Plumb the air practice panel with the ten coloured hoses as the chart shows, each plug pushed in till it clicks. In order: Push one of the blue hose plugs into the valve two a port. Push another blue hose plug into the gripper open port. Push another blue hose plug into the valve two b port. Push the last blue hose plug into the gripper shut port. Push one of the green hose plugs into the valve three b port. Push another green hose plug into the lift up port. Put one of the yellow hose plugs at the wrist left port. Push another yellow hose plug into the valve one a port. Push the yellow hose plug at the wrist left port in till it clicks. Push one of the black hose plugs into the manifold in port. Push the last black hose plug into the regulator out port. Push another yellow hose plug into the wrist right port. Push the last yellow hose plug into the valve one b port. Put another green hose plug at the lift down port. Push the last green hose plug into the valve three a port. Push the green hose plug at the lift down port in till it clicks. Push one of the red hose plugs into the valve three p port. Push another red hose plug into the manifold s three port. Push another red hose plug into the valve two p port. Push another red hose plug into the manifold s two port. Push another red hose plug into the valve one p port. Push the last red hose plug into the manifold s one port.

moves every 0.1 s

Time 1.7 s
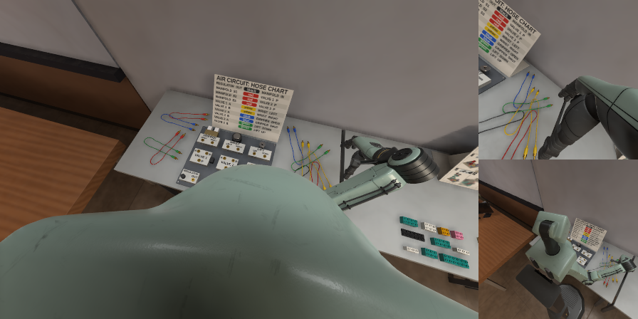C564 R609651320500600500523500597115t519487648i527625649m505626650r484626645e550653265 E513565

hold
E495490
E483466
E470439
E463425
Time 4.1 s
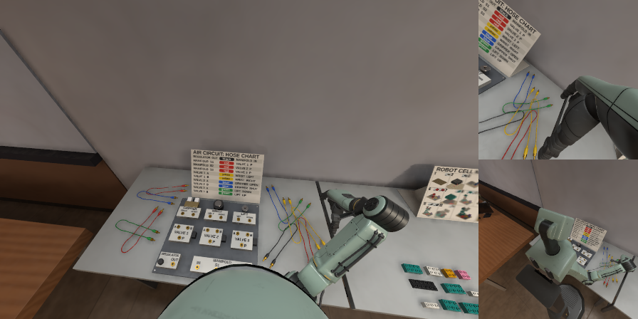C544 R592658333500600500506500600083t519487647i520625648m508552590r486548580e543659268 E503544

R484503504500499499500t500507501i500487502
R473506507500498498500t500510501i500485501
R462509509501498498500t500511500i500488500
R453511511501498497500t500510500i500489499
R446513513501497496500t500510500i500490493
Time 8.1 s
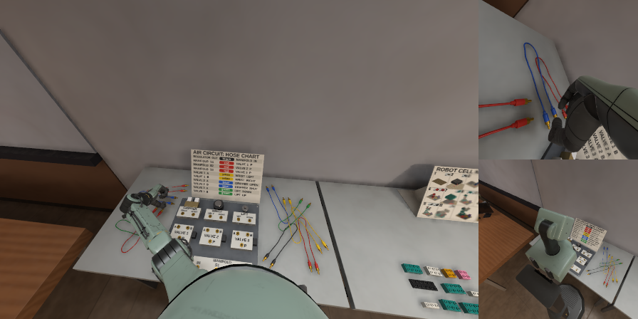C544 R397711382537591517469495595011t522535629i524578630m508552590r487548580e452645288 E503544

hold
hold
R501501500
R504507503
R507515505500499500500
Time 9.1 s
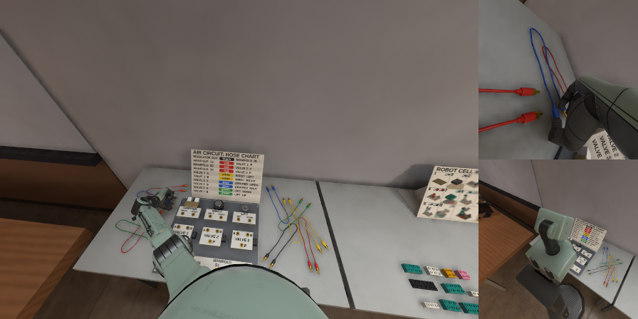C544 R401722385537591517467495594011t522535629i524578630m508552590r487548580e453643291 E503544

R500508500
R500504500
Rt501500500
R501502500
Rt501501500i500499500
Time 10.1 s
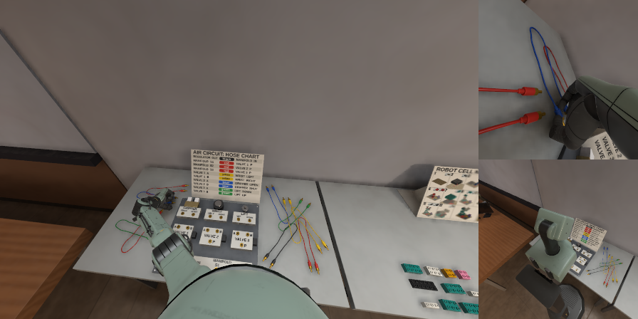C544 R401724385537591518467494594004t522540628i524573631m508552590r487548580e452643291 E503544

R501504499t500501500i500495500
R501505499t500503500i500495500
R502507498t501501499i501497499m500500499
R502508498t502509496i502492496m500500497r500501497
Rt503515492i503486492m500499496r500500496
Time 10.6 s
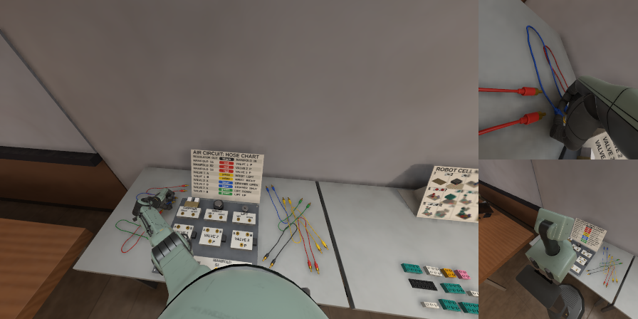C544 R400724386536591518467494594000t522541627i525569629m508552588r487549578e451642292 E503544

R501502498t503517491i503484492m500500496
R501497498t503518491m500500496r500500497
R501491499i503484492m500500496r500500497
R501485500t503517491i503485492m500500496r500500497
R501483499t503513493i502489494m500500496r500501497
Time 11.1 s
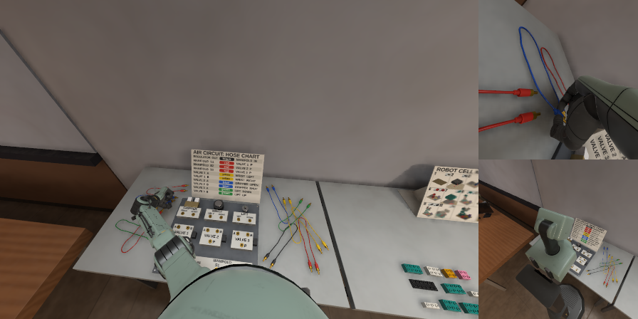C544 R401720385537591518467495594000t521542628i525569630m508552582r487548573e454645290 E503544

R500484500t502509496i501493497m500500496r500501497
R500491500m500500496r500501497
Rr500501497
Rm500501498r500501497
hold
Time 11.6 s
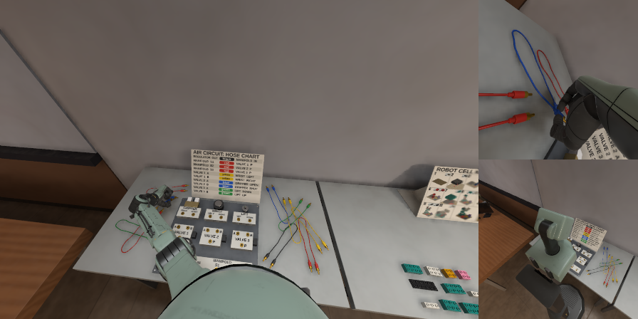C544 R401717385537591518467495594000t521542628i524569630m508553577r487550568e455646289 E503544

Rm500502499r500502499
hold
R500498500
R501492499500500501500
R504485498499500502500
R510484495498499505500
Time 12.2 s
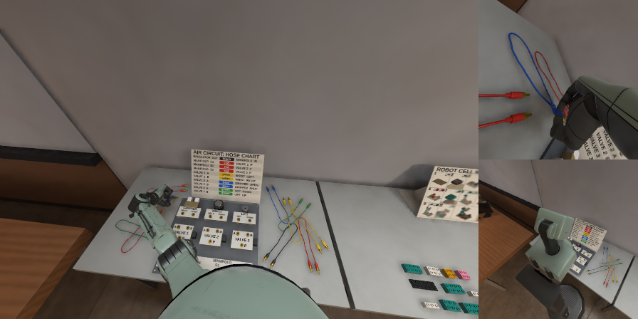C544 R401714384536592518467495594001t521542628i524569630m508554576r487552568e457648287 E503544

R515486491496499508500t503510495i502492496
R520491486495499511500t503511494i502490495
R523493484494499514500t503513493i502489494
R527494482493499515500t503516492i502486492
R531493481492499517500t503518490i503485491
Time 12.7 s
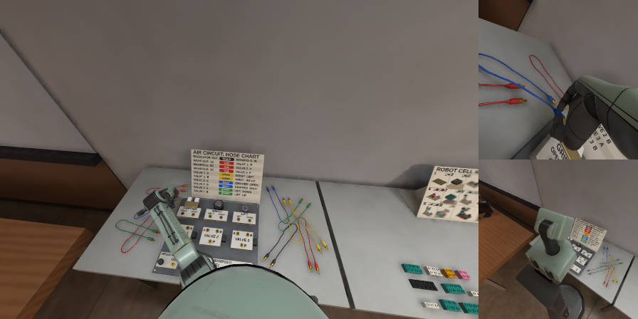C544 R412708376514599509466496594001t522542628i524569630m508554576r487552568e473660278 E503544

R534494478491499519500t504519489i504484490
R537494476490499521500
R539494474490498522500t504520489i504482490
R540494473490498523500
R540494473490498523500
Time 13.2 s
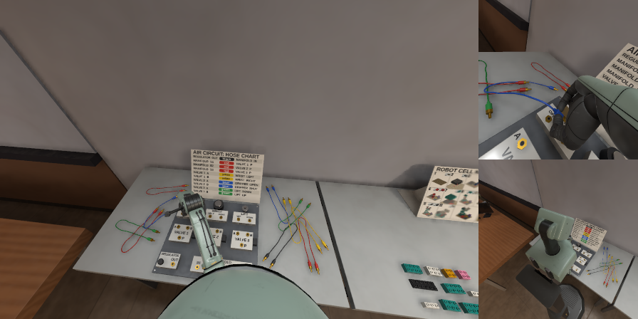C544 R430704362474596493464497593000t522542628i524568631m508554576r487552568e494669262 E503544

R539495474490498522500
R539496474489498522500
R538496474489498522500
R537496474490498521500
R534497476491499518500
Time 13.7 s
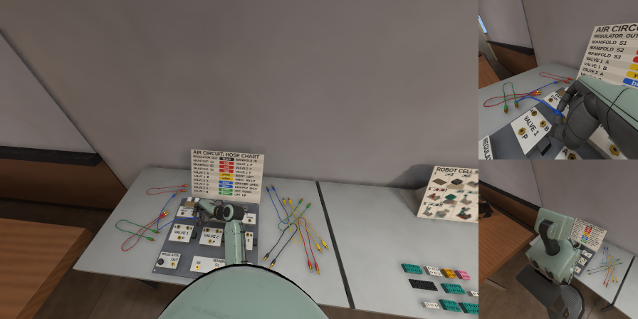C544 R450700346438575476462498592000t522542629i524568631m508554576r487552568e503671248 E503544

R530500479492499516500
R523506484494498512500
R515514489496499506500
R508516494498499502500
R503513498t503519490i503484491
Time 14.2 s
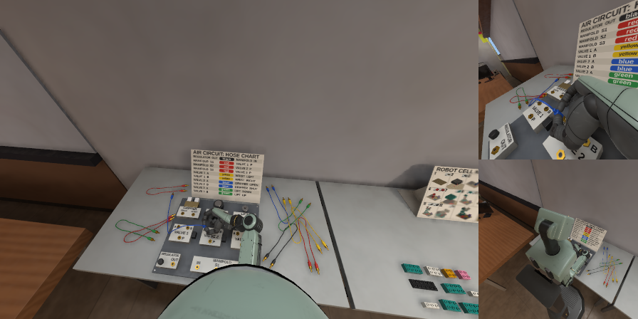C544 R460703338426560469461498592000t522542629i524568631m508554576r487552568e503671244 E503544

R501508500t503514493i503488493m500500499r499500499
Rt502510495i501492495m500500498
Rm500500499
hold
Rt503509496m500500501
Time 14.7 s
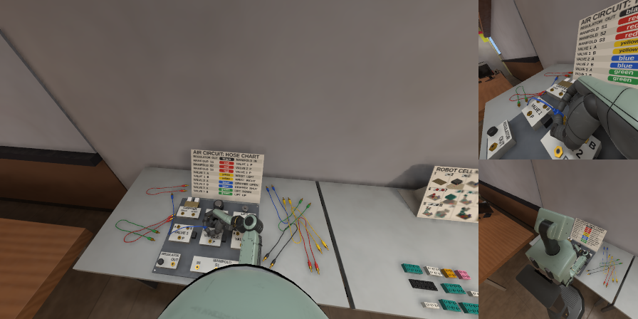C544 R461705338426560469460499592000t522543628i524569631m508554575r486552567e504671245 E503544

hold
hold
hold
hold
R498501500499501500500
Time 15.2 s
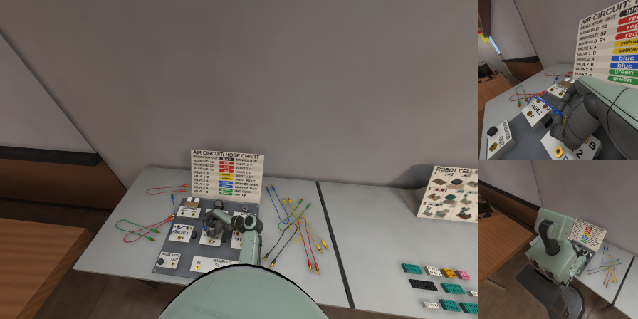C544 R461705338426560469460499592000t523542629i524569631m508554575r486552567e504671245 E503544

R495503501
R494503501499501500500
R495502501
R497504500
R499505500
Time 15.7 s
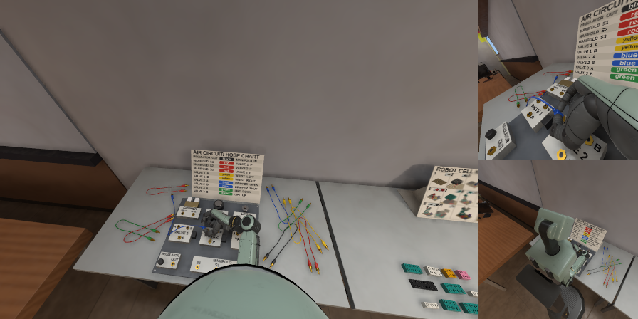C544 R458707338426560469462500592000t523542629i524569631m508554575r486552567e503671244 E503544

R500505500
R500504500
R501504500
R501503500
R500502500
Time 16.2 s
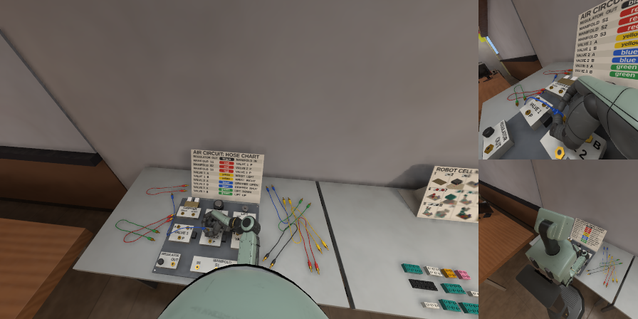C544 R458709338426560469462500592000t523543628i524569630m508554575r486552567e504671245 E503544

Rt502510495i502491496r500500501
Rt501512494i502489495
Rt502514493i503487494
Rt502513494i502488494
Rt502514493i502487493
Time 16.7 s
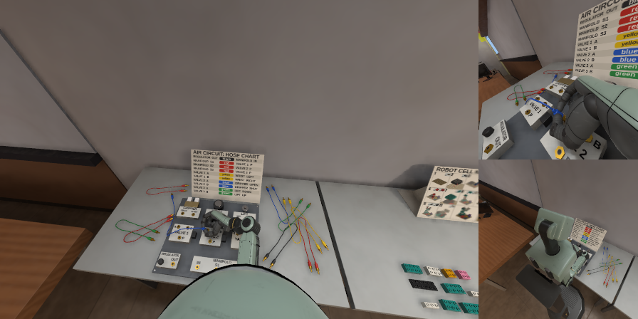C544 R458709338426560469462500592000t523543628i526568631m508554575r486552568e503671244 E503544

Rt501510495i500491495m500500499r500500499
Rt501509496i501492496
hold
Rt501508496m500500501
Rt501506497i501494497
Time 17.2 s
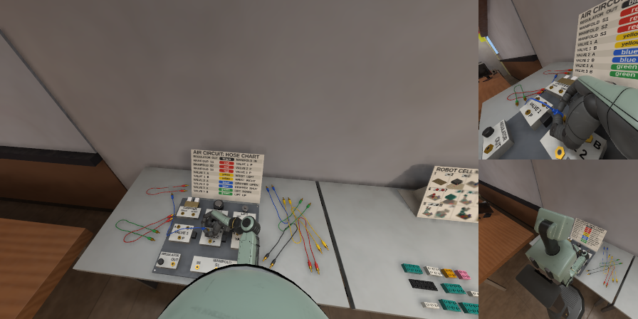C544 R458709338426560469462500592000t523543629i525568631m508554575r486552567e503671244 E503544

Rt501505497i500495497
R502500501
R505501502
R505501502i501495498
R505501502t500506497
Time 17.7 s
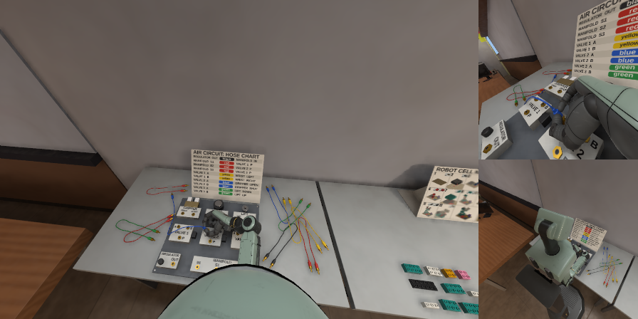C544 R459709339426560469462500592001t524542628i524569631m508554576r486552567e504671245 E503544

R505502501i501494497r500500501
R505502501
R503502501
R502502501500500499500
R502502501501500496500
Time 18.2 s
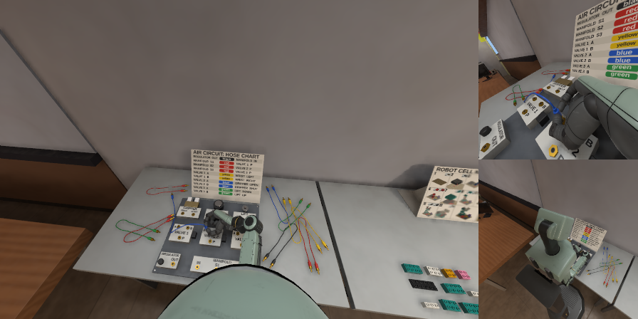C544 R461710340426560469462500592001t524542628i524569631m508554576r486552568e504671246 E503544

R501502500503500492500
R500501499504500490500
R500501499504500490500
R500501500503500493500
R500502500
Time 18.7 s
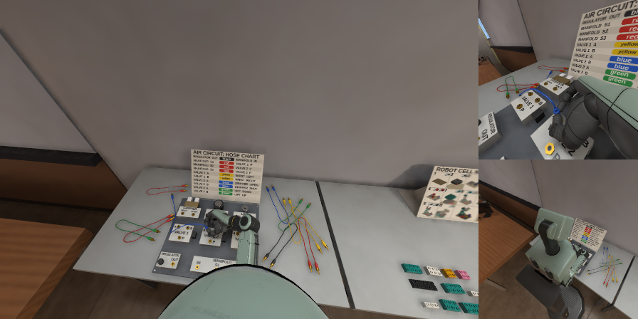C544 R462710340436572473462501592001t523542628i524569631m508554576r486552568e503671243 E503544

Rt500505498i501494497
hold
hold
hold
hold
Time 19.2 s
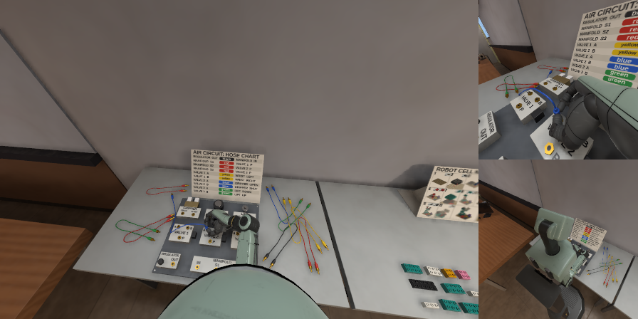C544 R462711340437573474462500592001t524542628i524569631m508554576r486552568e503671243 E503544

hold
hold
hold
hold
hold
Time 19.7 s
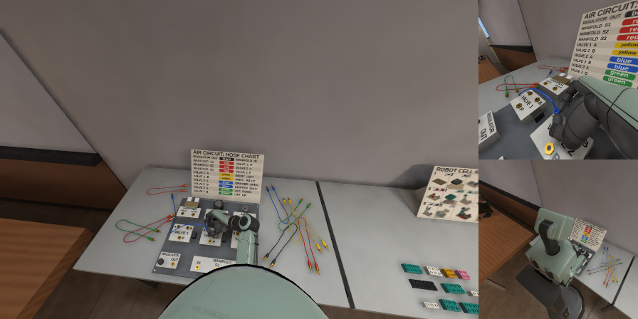C544 R462711340437573474462500592001t524542628i524569631m508554576r486552568e503671243 E503544

hold
hold
hold
hold
R501501500
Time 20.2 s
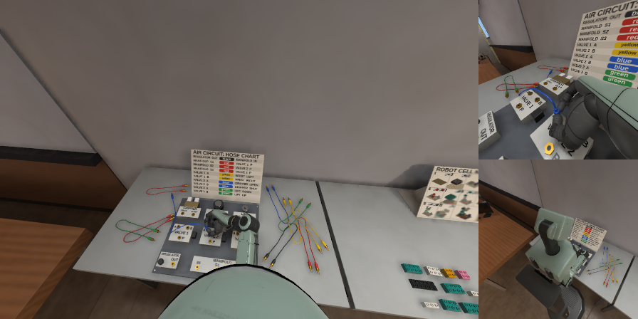C544 R462711340437573474462500592001t524542628i524569631m508554576r486552568e503671243 E503544

R502502500t499505498m500500501
R502502500t500502499i501498499m500500501
Rt500499500i500501500m500500499
Rm500500499
Rt500498500i499501500
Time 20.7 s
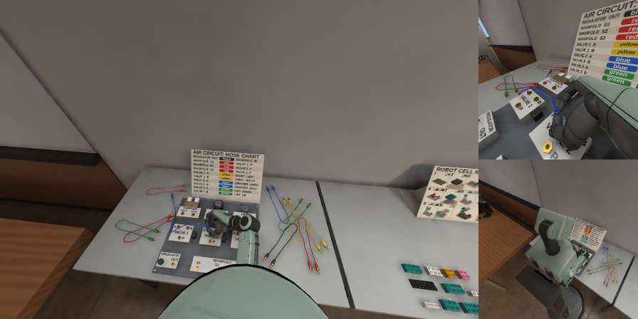C544 R463711340437573474462501592002t523541628i524570631m508554575r486552568e503671243 E503544

Ri499501500
Rt500497500i499503500
Rt500497500i499505500
Rt500498500m500499502r500499502
Rm500499507r500498506
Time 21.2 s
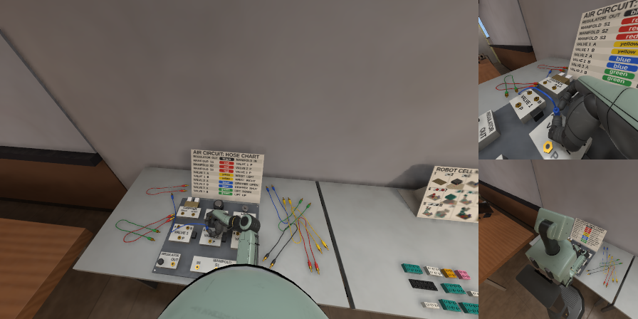C544 R463711340437573473462501592008t523538628i524575631m508554576r486552568e503671243 E503544

Rt499500501
Rm500500507r501499506
Rt499500500m500500507r501499506
R497498498m500500506r501499505
R495497496t500502500i501498500m500500505r500499504
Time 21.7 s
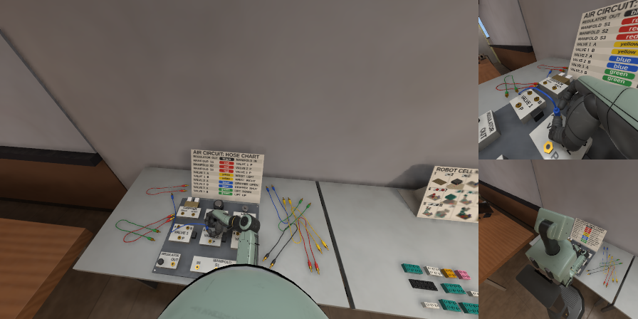C544 R462711340437573473462501592008t522538629i523576631m508553587r487549578e503671243 E503544

R496498497t500504500i501494500
hold
Rt500503500i500494500
Rt500499500i500500499
Rt500504497i501493496m500500498r500500499
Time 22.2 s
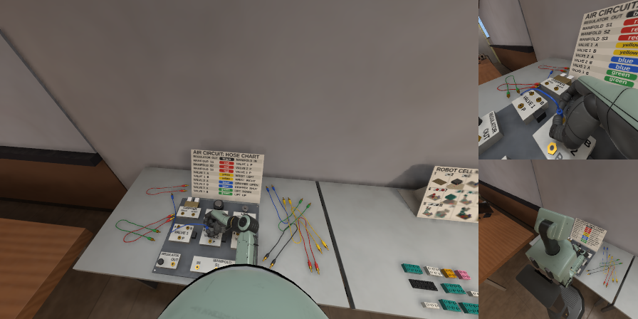C544 R461710339437573473462501592002t522541629i524570632m508553590r487549580e503671242 E503544

Rt502512493i503487492m500499496r500500496
Rt502518490i504482489
Rm500500496r500500496
Rt502517492i503482490m500500496r500500497
Rm500500496r500500497
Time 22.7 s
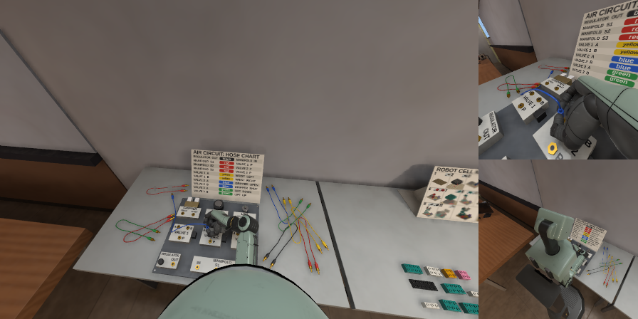C544 R461710339437573473462501592000t522543627i524569630m508553584r487549575e503671242 E503544

Rm500500496r500501497
Rt503516492m500500496r500501497
hold
Rm500500497r500501497
hold
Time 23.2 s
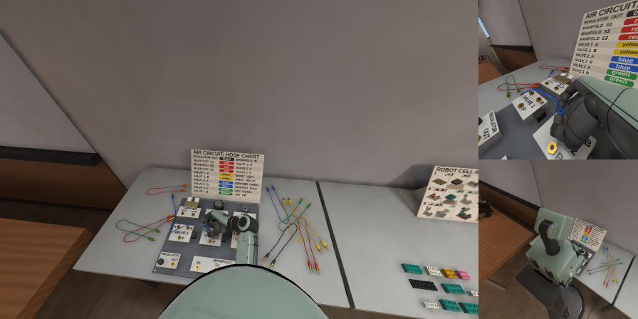C544 R461710339437573473462501592000t522543627i526568630m508552579r487550571e503671242 E503544

Rm500501498r500501497
hold
R501502500
R501505500
R500507500
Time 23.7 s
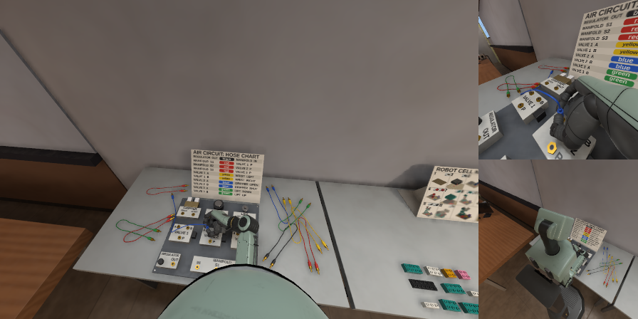C544 R461711339437573474462500592000t522543627i526568630m508553577r487551567e503671242 E503544

R500509500
R501510500
R501511499
hold
hold
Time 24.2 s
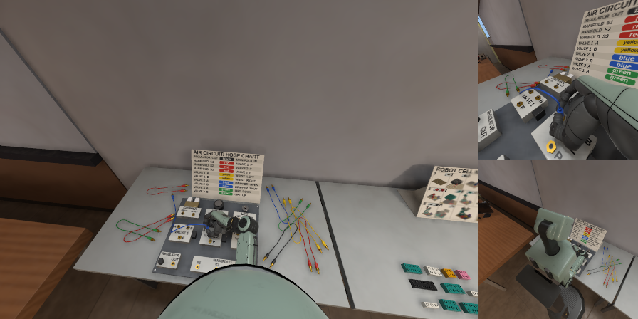C544 R461713339437573474462500592000t523543626i526568630m508553577r487551567e503671243 E503544

hold
hold
hold
Rt501515493m500501499r500501500
R501505499t500507497i500491496
R501503499t500499500i500499500m500499500r500499500
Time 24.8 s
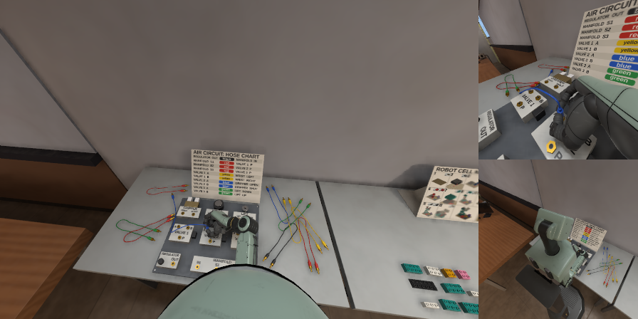C544 R461712339437573474462500592000t523543626i525568630m508554576r487552567e503671243 E503544

R501502499i501500500m500499501r500499500
R502502499i501500500
R502501500t500499500i500500499
R503499500i500501499
R507492502t500494500i499505499m500500501r500500501
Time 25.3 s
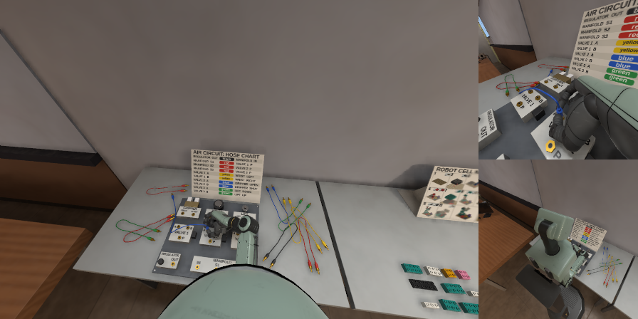C544 R462712339437573473462501592003t523541626i526572631m508553577r487551567e503671242 E503544

R510483505500501500500t500493502i499507499m500499506r500498506
R507473509500503499500t499495502i498507500m500500507r500498509
R500467513500506498500i498503500m500500507r500498509
R486467519500510496500m500500507r500500506
R472472525500515494500i499499500
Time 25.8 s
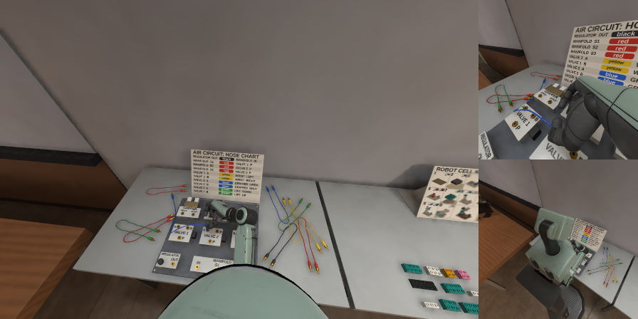C544 R462698346437575480471502596012t522535628i524578630m508553586r487548578e503671245 E503544

R464481527500518494500r500500502
R462489527501518494500m500500502
R462496527502518494500
R463500527502519494500
R462502526501519494500
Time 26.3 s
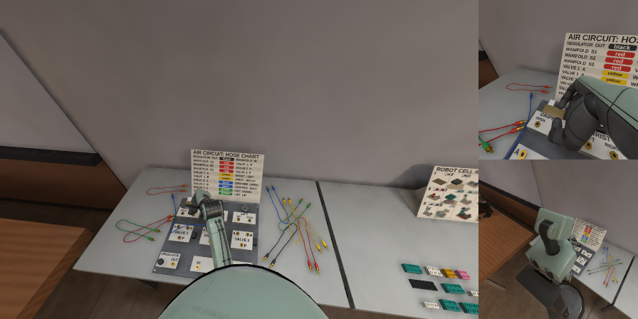C544 R440693363445583503509503600011t522535628i523578630m508552590r487548579e500671252 E503544

R461502527501518493500
R459503529501518493500
R457505530501519493500
R460509528501518493500
R464513525501516494500
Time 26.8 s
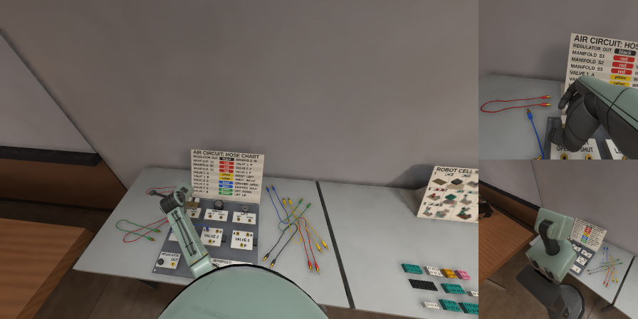C544 R419696380459589520542499591011t522535628i523578630m508552590r487548579e484666269 E503544

R469518521501514495500
R474522518501511496500
R480525514500508497500
R486527510500505497500
R492527506
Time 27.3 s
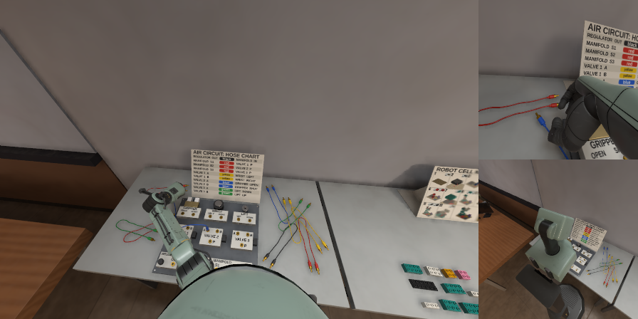C544 R408707388469591527556495583011t522535628i523578630m508552590r487548579e469657281 E503544

R497524503
R500518500500500500500
R501512500
R500508500
hold
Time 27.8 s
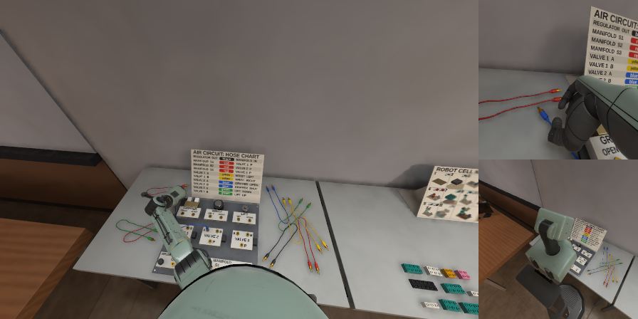C544 R407716389469591527556495583011t522535628i523578630m508552590r487548579e467656283 E503544

hold
R501500499
hold
hold
hold
R493505505
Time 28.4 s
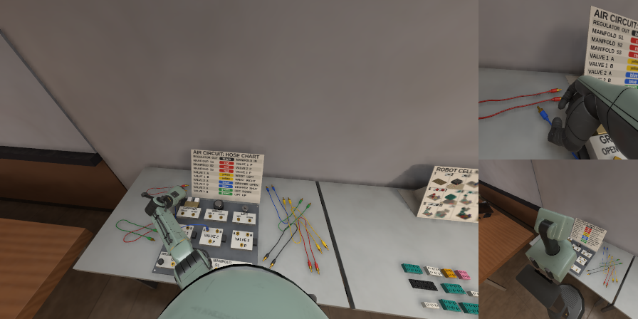C544 R407716389469591527556495583011t522535628i523578630m508552590r487548579e467656283 E503544

R487510510500501500500
R485512512
R487513510
R492511506
R497510502
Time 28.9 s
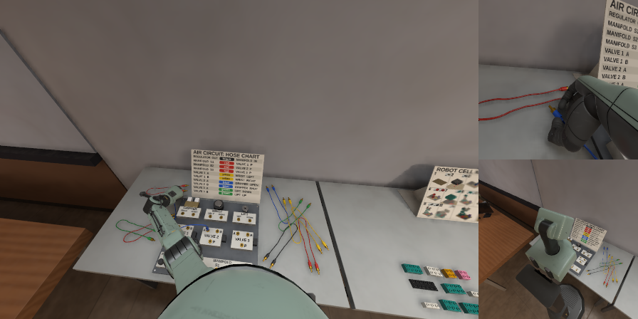C544 R400723394469591527557495582011t522535628i523578630m508552590r487548579e459647291 E503544

R500508500
R500504500
R501502500
R501502500
Rt500500501
Rt500501501i500499501
Rt500504501i501495501
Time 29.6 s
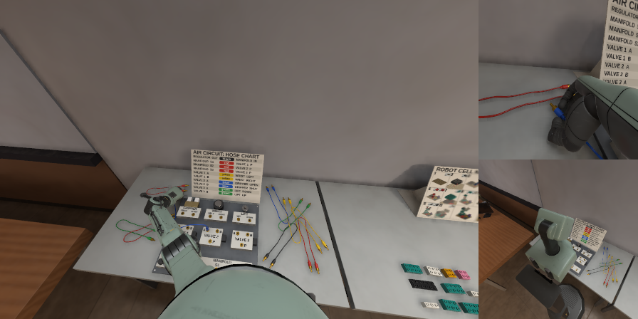C544 R400725395469591527557495582011t522535628i523578630m508552590r487548579e458646292 E503544

hold
Ri501494499
Rt499502500i500494499
Ri500494500
Rt499500499i500497499
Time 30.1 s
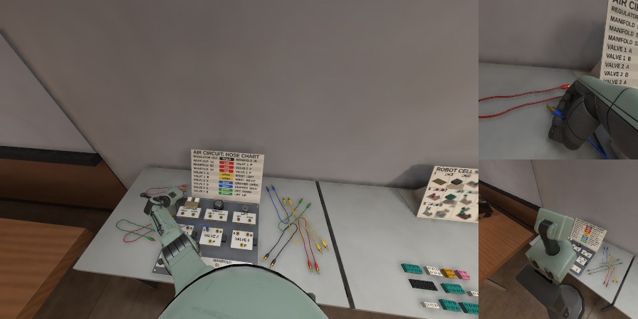C544 R400724395469591527557495582003t523539629i524570631m508552590r487548579e458646292 E503544

Rt501508496i502492495m500500497r500501497
R501502500t502515492i503486490m500499496r500500496
Rt502517492i503485491
Rt502517492i503484491m500500496r500500497
Rt502513495i503487493m500500496r500500497
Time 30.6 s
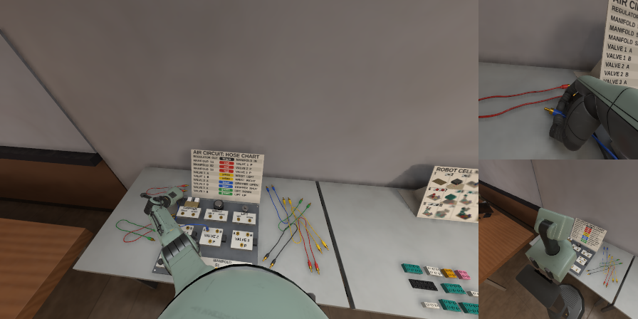C544 R400725394469591527557495582000t523542627i526568630m508552585r487548575e458646292 E503544

Rt501509497i500490495m500500496r500500497
Rt502511496i500488494m500500496r500501497
R500502500t503513494i499487492m500500496r500501497
R500504500t503515493i501485491m500500496r500501497
R500506500t503517491i499483489m500501497r500501497
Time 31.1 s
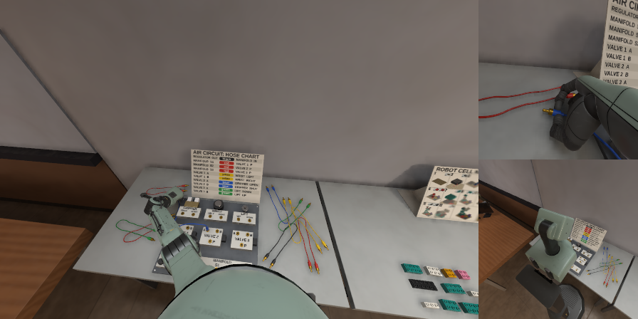C544 R400725395469591527557495582000t522542627i531567630m508552579r487550570e457646293 E503544

R500507500m500501498
Rt504518491i499482489m500501498r500501498
R501502500m500501498r500502499
R501497499
R501491499
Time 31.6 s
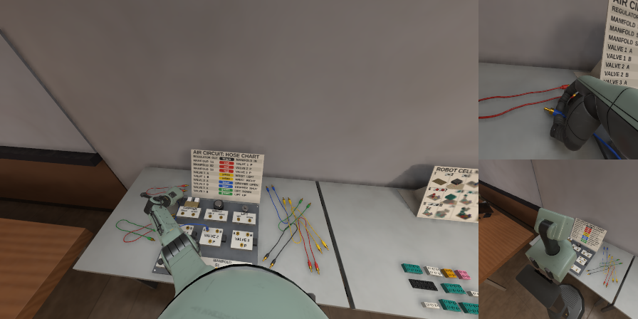C544 R400725395469591527557495582000t522542627i526567630m508553576r487552568e458646292 E503544

R500485500t505517492i502484490r500500499
R500482500t504513495i501487493m500501499
R500484500t504508497i500492496
R500492500
Rm500500501
